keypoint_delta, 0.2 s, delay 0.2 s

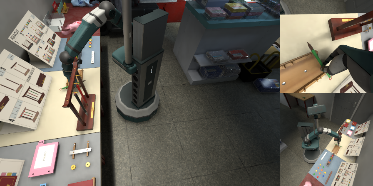R -447 739 610, -51 80 33, 37 54 -75, 0, tips 15 37 124, 16 55 125, 7 45 63. Base. Camera 1576, 3 80 60, 100 -4 0

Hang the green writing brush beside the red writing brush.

R500494501500499500500499500t501507498i501493498m500500500 B500500500
